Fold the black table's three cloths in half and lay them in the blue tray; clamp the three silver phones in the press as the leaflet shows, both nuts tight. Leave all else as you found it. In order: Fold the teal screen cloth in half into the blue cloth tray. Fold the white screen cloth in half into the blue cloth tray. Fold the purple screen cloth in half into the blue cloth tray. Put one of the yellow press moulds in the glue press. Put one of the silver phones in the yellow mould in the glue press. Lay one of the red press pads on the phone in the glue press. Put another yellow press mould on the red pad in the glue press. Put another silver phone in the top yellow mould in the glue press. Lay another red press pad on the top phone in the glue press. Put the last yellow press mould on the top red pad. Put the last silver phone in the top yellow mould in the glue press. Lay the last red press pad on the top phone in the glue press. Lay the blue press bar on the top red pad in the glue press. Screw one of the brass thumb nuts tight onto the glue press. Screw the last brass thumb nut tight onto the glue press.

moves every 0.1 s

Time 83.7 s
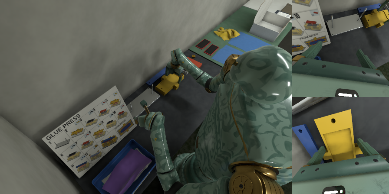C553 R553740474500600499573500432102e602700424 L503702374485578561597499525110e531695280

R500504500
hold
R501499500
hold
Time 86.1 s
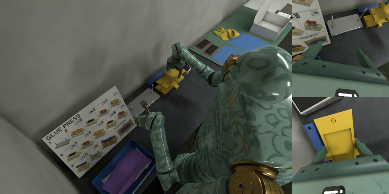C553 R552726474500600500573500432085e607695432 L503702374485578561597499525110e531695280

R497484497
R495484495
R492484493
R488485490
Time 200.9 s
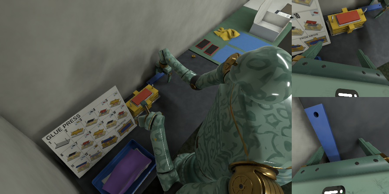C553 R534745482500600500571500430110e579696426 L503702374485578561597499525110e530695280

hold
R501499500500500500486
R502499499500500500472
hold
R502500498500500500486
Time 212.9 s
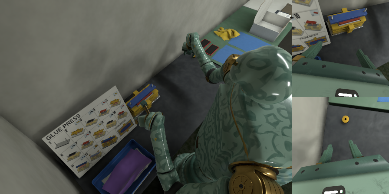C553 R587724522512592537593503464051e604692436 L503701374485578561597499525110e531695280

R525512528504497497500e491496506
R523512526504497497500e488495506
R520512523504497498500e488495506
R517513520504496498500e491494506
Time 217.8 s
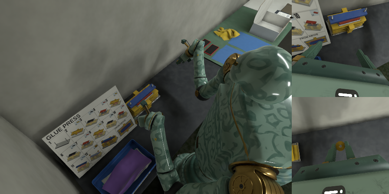C553 R560716492462587532563499578027e587704412 L503702374485578561597500525110e531695280

R471495466499483501500
R472496466499484500500
R473497467500484500500
R473497468500484500500
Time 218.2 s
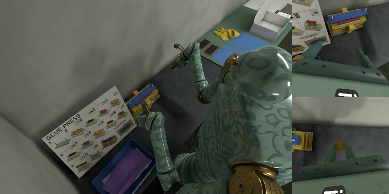C553 R548714478455587521542499591027e590705407 L503702374485578561597499525110e531695280

R474498469499484500500
R475499470499484500500
R476499472499484501500
R478499473499485501500
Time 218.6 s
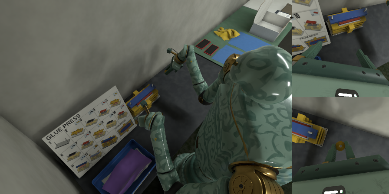C553 R536714465452587510519500598027e591706406 L503702374485578561597499525110e531695280

R479500474500486500500
R480500476500486500500
R482500478500486500500
R483500479500487500500
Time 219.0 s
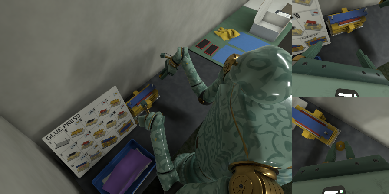C553 R527714454451587499497499600027e590706406 L503702374485578561597499525110e531695280

R485501481499488500500e492500499
R486501482499488501500e489499496
R487501484500489501500e492499498
R490501487500490500500
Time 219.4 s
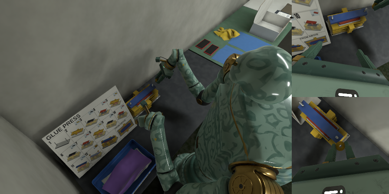C553 R520715446451587490479500598027e587705405 L503702374485578561597499525110e531695280

R494501493500494500500
hold
hold
hold
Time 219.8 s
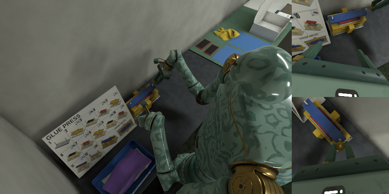C553 R519715444452587487474500597027e586705406 L503702374485578561597499525110e530695280

R495499498
R489500496
R488501495
R490501496
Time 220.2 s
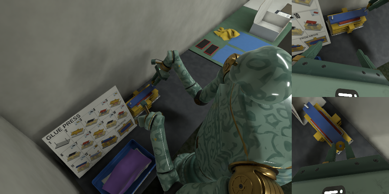C553 R514715443452587487474500597027e583705405 L503702374485578561597499525110e530695280

R493501497
R497502498
hold
R500500500
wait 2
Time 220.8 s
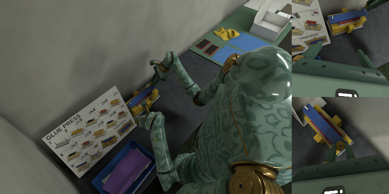C553 R513716442452587487474500597027e582705404 L503702374485578561597499525110e530695280

R501501501
hold
R500501500
hold
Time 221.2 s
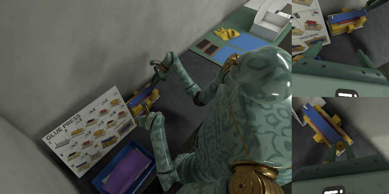C553 R513717443452587487474500597027e581705403 L503702374485578561597499525110e530695280

hold
R500500500
R500502500
R500503500
R500502500
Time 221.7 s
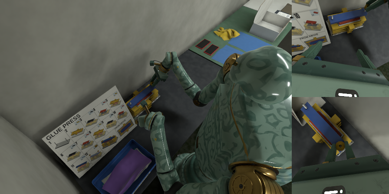C553 R513718443452587487474500597027e581705403 L503702374485578561597499525110e530695280

hold
hold
R500501499
R500502499
R500502500
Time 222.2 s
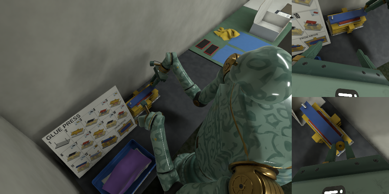C553 R513718443452587487474500597027e581705402 L503702374485578561597499525110e530695280

R500502500e496499495
Re496499495
hold
hold
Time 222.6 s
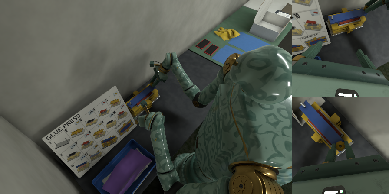C553 R513719443452587487474500597027e580705401 L503702374485578561597499525110e531695280

R500500500
R500501500
R500502500
R500502499
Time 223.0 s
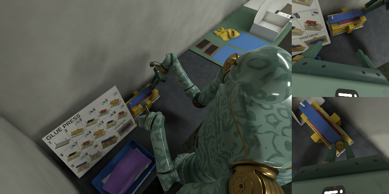C553 R513720443452587487474500597027e580705400 L503702374485578561597499525110e531695280

hold
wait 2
R500500500
R500501500
R500502500
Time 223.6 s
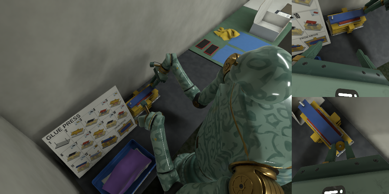C553 R513721443452587487474500597027e580705400 L503702374485578561597499525110e531695280

R500501500
hold
hold
Re503501502
Re511502510
